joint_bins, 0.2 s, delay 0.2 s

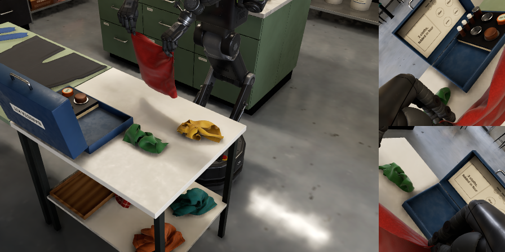R joints 113 44 -101 109 80 -64 49, 493 -128 333, 0 0 -100, 94 34 0, 0, tips 18 45 124, 26 50 126, 6 43 124, -10 43 56, -22 42 51. L joints 137 24 -139 109 88 -33 64, 493 87 298, 0 0 -100, -94 34 0, 0, tips 15 -39 125, 25 -50 126, 6 -48 125, -10 -43 56, -22 -42 51. Torso joints 352. Base. Camera 1643 998 1044, -65 -45 -61, -59 81 3

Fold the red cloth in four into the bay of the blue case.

128 136 126 148 119 127 141 0 128 128 128 128 128 128 128 128 128 128 128 128 128 128 128 119 140 141 146 101 112 151 0 128 128 128 128 128 128 128 128 128 128 128 128 128 128 128 129 128 128 128
